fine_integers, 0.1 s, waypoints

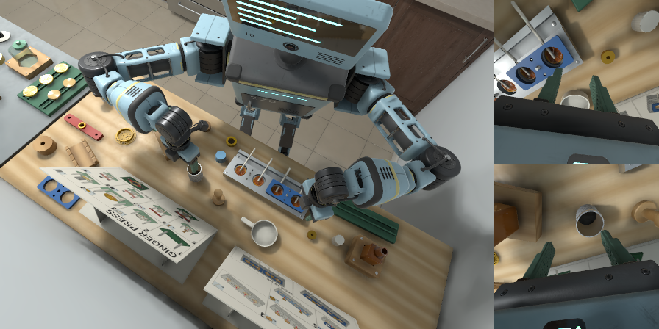R 396 -262 106, 0 0 -100, 45 89 0, 76. L 473 152 104, 0 0 -100, 91 42 0, 46. Base. Camera 752 -49 888, -45 -1 -89, -19 98 8
39642,-26152,10632,-7301,-30554,58,7619,47334,15219,10411,-16918,-26459,38,4605,0,0,0

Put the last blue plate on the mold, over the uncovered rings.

41329,-34642,10693,-19959,-24343,1,7619,48498,16352,10481,-15568,-27252,-78,4605,5,0,1
